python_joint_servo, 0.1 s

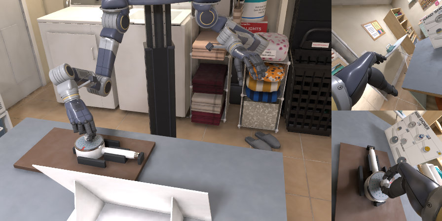R joints 37 37 -13 82 37 -93 -44, 538 -342 104, 0 0 -100, 88 48 0, 20, tips 15 29 124, 24 62 125, 6 65 125, -10 40 59, -21 40 53. L joints 80 59 -91 131 5 -67 59, 498 271 250, 56 10 -82, -81 -14 -57, 96, tips 15 12 123, 21 -106 124, 4 -106 125, -13 -107 122, -28 -104 102. Torso joints 604. Base. Camera 1489 -161 726, -86 10 -50, 13 99 -4
right.servo_j([0.650, 0.645, -0.222, 1.437, 0.641, -1.621, -0.761])
right.gripper.move(0.020)
right.move_thumb(0.015, 0.029, 0.124)
right.move_index(0.024, 0.062, 0.125)
right.move_middle(0.006, 0.065, 0.125)
right.move_ring(-0.010, 0.040, 0.059)
right.move_little(-0.021, 0.040, 0.053)
left.servo_j([1.388, 1.026, -1.587, 2.279, 0.083, -1.170, 1.038])
left.gripper.move(0.096)
left.move_thumb(0.015, 0.012, 0.123)
left.move_index(0.021, -0.106, 0.124)
left.move_middle(0.004, -0.106, 0.125)
left.move_ring(-0.013, -0.107, 0.122)
left.move_little(-0.028, -0.104, 0.102)
torso.move(0.604)
base.move(0.000, 0.000, 0.000)

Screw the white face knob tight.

right.servo_j([0.575, 0.534, -0.218, 1.610, 0.338, -1.517, -0.295])
right.gripper.move(0.005)
right.move_thumb(0.016, 0.045, 0.120)
right.move_index(0.023, 0.055, 0.123)
right.move_middle(0.006, 0.057, 0.122)
right.move_ring(-0.010, 0.040, 0.058)
right.move_little(-0.021, 0.041, 0.052)
left.servo_j([1.387, 1.026, -1.587, 2.278, 0.082, -1.170, 1.038])
